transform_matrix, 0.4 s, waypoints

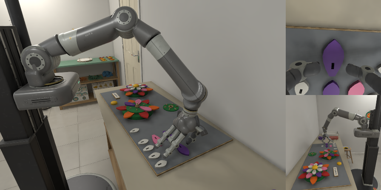R 638 -190 38, -9 6 -99, -95 -30 7, 46, tips 0 -36 158, 30 122 159, 0 33 160, -30 125 157. Base. Camera 362 -762 563, 15 91 -39, 98 -18 -3
matrix: 0.289 -0.953 -0.092 0.638 -0.953 -0.295 0.065 -0.190 -0.089 0.069 -0.994 0.038; gripper: 0.046; thumb: 0.000 -0.036 0.158; index: 0.030 0.122 0.159; middle: 0.000 0.033 0.160; ring: -0.030 0.125 0.157
base: 0.000 0.000 0.000

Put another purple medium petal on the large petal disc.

matrix: 0.289 -0.953 -0.092 0.637 -0.953 -0.295 0.065 -0.190 -0.089 0.069 -0.994 0.022; index: 0.030 0.125 0.156
